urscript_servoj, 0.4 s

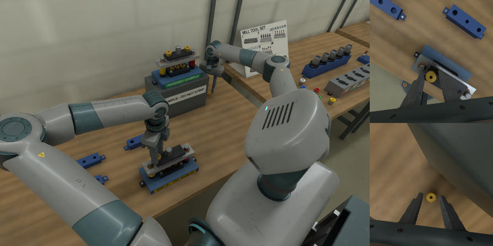R joints 90 54 -98 62 -86 83 77, 689 -553 45, 0 0 -100, 93 36 -1, 46. L joints 109 19 -100 122 103 -78 129, 444 16 154, 0 1 -100, 48 -88 -1, 38. Torso joints 694. Base. Camera 29 303 862, 48 -49 -72, -68 -73 5
servoj([1.5749, 0.9380, -1.7141, 1.0844, -1.5077, 1.4491, 1.3424]) # right
rq_move(164) # right
servoj([1.9024, 0.3272, -1.7464, 2.1300, 1.8037, -1.3606, 2.2549]) # left
rq_move(179) # left
set_torso([0.694])
set_base([0.000, 0.000, 0.0000])

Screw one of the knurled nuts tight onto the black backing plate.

servoj([1.5741, 0.9376, -1.7140, 1.0832, -1.5074, 1.4484, 1.3416]) # right
servoj([1.9178, 0.3247, -1.7627, 2.1361, 1.8037, -1.3411, 2.4388]) # left
rq_move(255) # left
set_base([0.000, 0.000, -0.0002])
